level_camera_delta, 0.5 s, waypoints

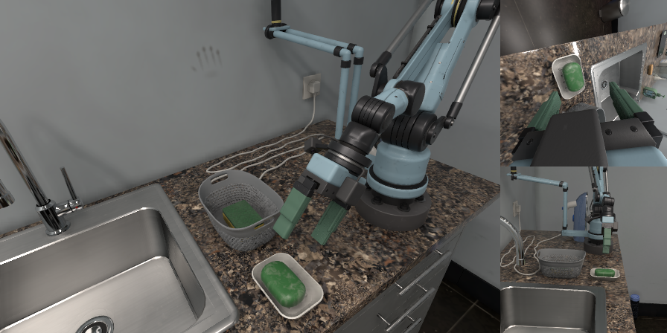R 64 333 331, -52 79 -33, -67 -62 -41, 94. Camera 461, -4 52 85, 100 7 0

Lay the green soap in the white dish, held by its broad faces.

done
